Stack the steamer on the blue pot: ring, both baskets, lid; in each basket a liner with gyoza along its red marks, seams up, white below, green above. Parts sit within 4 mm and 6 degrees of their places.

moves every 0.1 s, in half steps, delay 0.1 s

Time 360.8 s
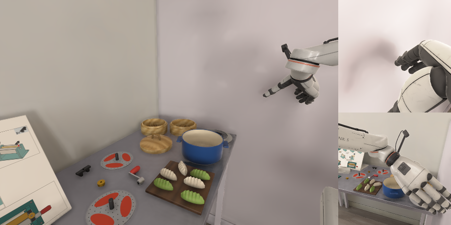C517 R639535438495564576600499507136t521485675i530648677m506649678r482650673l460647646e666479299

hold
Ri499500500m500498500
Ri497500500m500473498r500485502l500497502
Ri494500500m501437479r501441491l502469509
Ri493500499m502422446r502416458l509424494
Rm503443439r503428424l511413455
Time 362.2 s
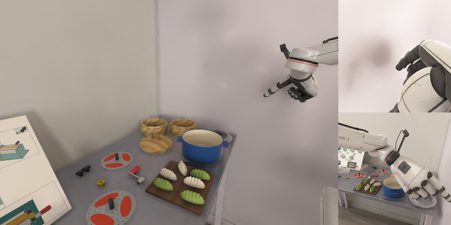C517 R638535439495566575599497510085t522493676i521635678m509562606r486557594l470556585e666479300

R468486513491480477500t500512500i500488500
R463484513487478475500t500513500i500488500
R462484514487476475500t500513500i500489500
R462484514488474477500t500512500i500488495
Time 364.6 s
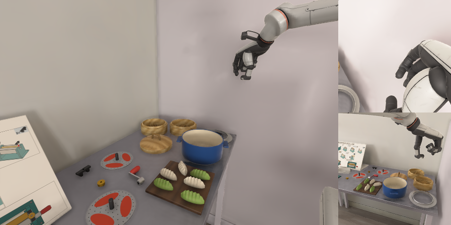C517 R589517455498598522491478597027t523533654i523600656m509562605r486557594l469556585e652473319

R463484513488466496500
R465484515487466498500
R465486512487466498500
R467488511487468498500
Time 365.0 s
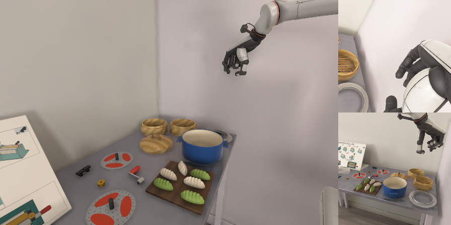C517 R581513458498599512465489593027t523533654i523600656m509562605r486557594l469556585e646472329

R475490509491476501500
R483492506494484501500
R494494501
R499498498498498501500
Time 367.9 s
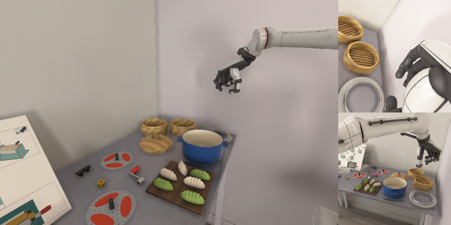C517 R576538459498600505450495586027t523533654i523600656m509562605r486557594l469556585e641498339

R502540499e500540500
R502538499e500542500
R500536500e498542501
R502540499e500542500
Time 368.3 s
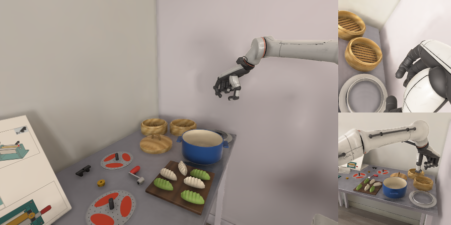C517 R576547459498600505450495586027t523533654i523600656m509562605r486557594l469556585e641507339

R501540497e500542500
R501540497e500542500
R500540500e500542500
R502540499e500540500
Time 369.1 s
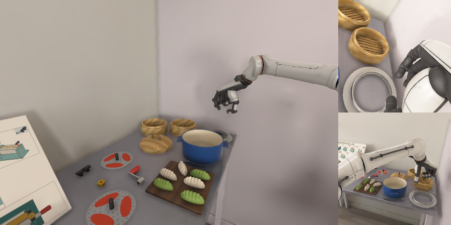C517 R576565459498600505450495586027t523533654i523600656m509562605r486557594l469556585e641525339

R502536499e500540500
R502538499e500542500
R500538500e500542500
R499536498e498542501
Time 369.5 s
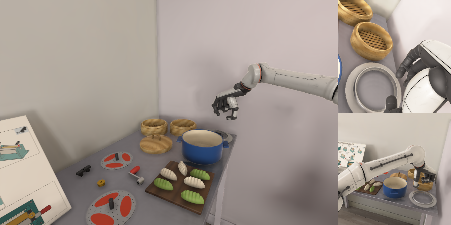C517 R576573459498600505450495586027t523533654i523600656m509562605r486557594l469556585e641534339

R501526497e499542503
R502516499e499530503
R502510499e498514501
hold
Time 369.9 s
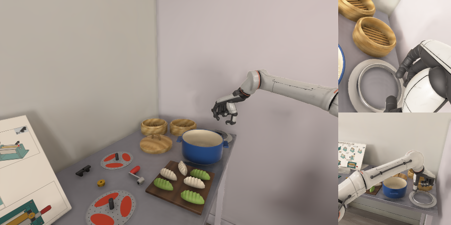C517 R576580459497600505450495586027t523533654i523600656m509562605r486557594l469556585e641542339

hold
hold
hold
R496500509
R489500523
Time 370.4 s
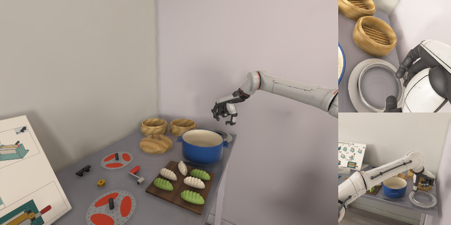C517 R576580459498600505450495586027t523533654i523600656m509562605r486557594l469556585e641542339

R475502544
R465504562
R457512576
R454522582
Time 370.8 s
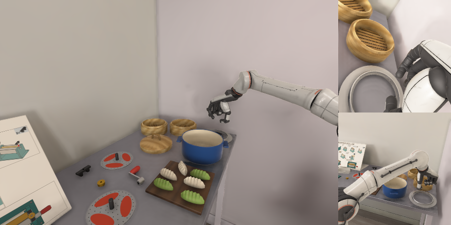C517 R570581470498600504450496586027t523533654i523600656m509562605r486557594l469556585e636544349

R456538581
R462552571
R472564553
R484568531
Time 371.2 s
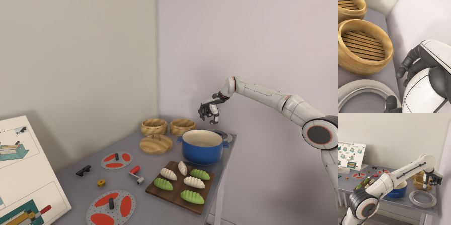C517 R561590487498600503450496586027t523533654i523600656m509562605r486557594l469556585e627553367

R494550513
R498532504
R502512499
hold
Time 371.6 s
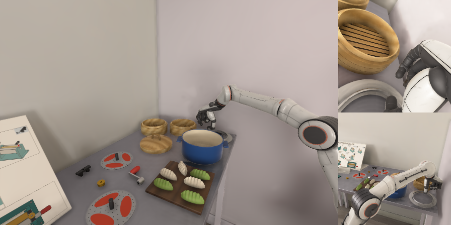C517 R559600490498600504450495586027t523533654i523600656m509562605r486557594l469556585e626554369

R502498499
hold
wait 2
R502512499
R503526498
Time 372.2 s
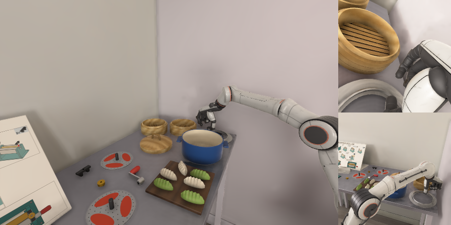C517 R559601490498600505450495586027t523533654i523600656m509562605r486557594l469556585e626554369

R503532498
R501526497
R499516498
hold
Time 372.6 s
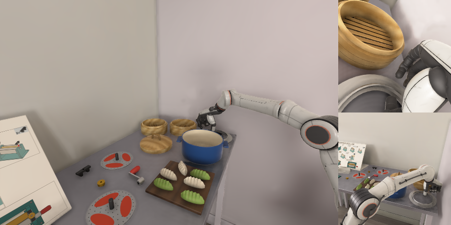C517 R559607490498600504450495586027t523533654i523600656m509562605r486557594l469556585e627553368

R502498499500502500500
hold
hold
Rt501506500i500497500
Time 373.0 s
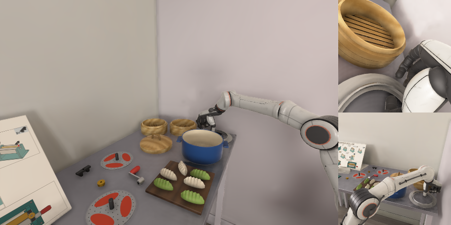C517 R559608490498600504451495587027t523533654i523600656m509562605r486557594l469556585e627553368

Rt501508500i500495500
hold
Ri500495500
Ri501495500
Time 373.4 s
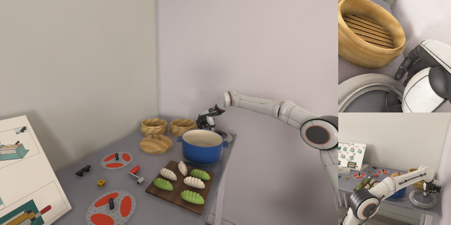C517 R559608490498600504451495587017t524540654i524596656m509562605r486557594l469556585e627553368

Ri501495500
Rt500501500i500495500
Rt500502500i499500500
Rt500503500i500501500
Rt500499500i500498499
Rt500501499i501494498m500500498r500500498l501500498
Rm500500495r500500496l501500496
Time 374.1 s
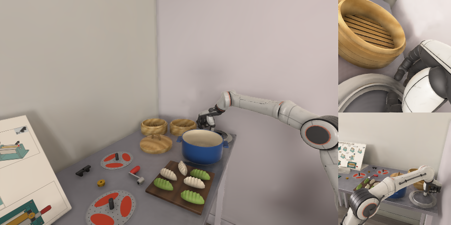C517 R559608490498600504451495587014t524542655i524593657m509562605r486557594l469556585e627553368

Rt501503499r500500496
Rm500500495r500500496l501501496
Rm500500496r500500496l501501496
Rt500504499m500500496r500500496
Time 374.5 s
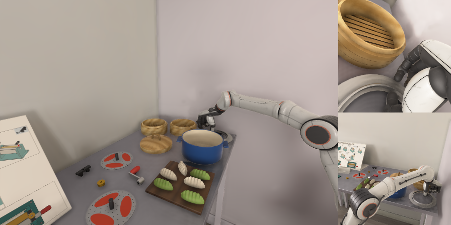C517 R559608490498600504451495587013t524541654i525590656m509562600r486557589l470556581e627553368

Rm500500496r500501496l500501497
Rt500503499i500498500m500501497
R502498499r499502498
R502494499501498502500l500500499
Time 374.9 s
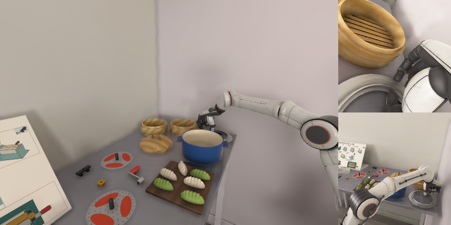C517 R559607490498600504451495587013t524542654i525590656m509562595r486557585l470558576e627553368

R502490499502498503500t501503499i501497499m500500499r499502498
R503482498505500504500t501504499i501496499
R506466494511500507500t501503499r500501499
R506454491518500510500
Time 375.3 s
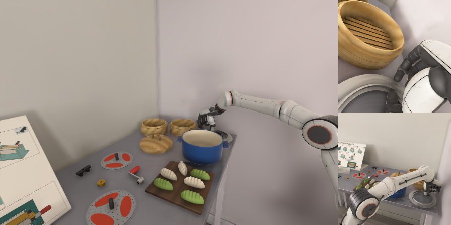C517 R559606490496600506450493586012t524542654i525589657m509563593r485559583l469558576e628553367

R508446486526500515500t500504498m500500499r500501499l501501499
R507442481529498517500t500505498i500496498m500501498r500501498l501501498
R506440480530496519500t500506498i500495498m500501497r500501497l500501498
R502448480530494519500l500501498
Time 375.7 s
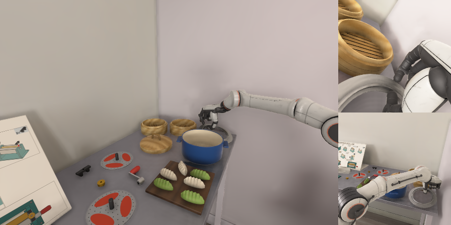C517 R560595488486596524451472583013t525542655i525589656m509563592r486560582l469558575e634546355

R500458481525494517500i501495498
R500464481521492515500t501507497i501494498
R500468486517492513500
R500474486515492512500
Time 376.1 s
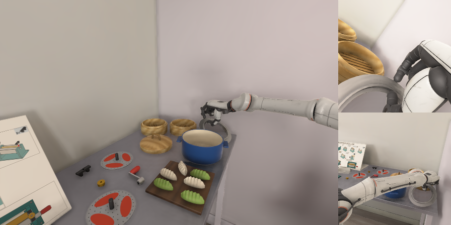C517 R559585485473587541452451573013t524542655i525588656m509564590r486560580l469559573e639543344

R502478487514494510500
R502480487512494509500
R502480487511494510500
R500480486512492512500t500506498i501496499l501499501
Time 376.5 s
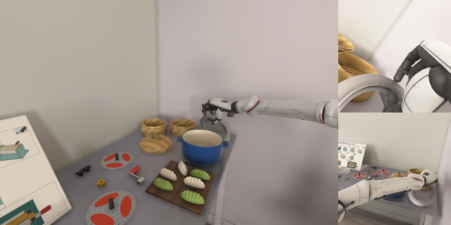C517 R559580483465580549453440564013t525542655i525588657m509564590r486560580l469559573e642542339

R502478485513490513500t500505498i501497499m500499502r500500502l501499502
R504476483515490512500m500499504r500499503l501499503
R506474482516490514500
R507472477520486518500i500497499m500500503r500499503l501499502
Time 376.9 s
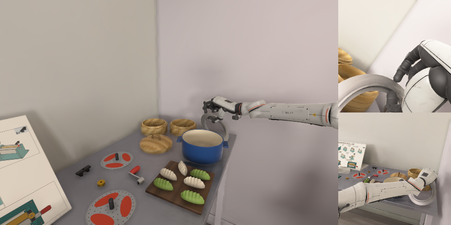C517 R559575481455571554455430555013t525542655i525588657m509563592r486560582l469558574e644542335

R514470473523484521500
R520468471524484523500
R525470468522482524500
R533472463520480525500
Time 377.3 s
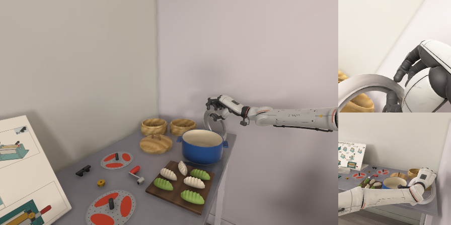C517 R560568475440553559462415537013t525542655i525588657m509563595r486559585l470557577e645541332

R542474458517480524500
R546480457516482523500
R541486463514486519500
R531494474508490514500
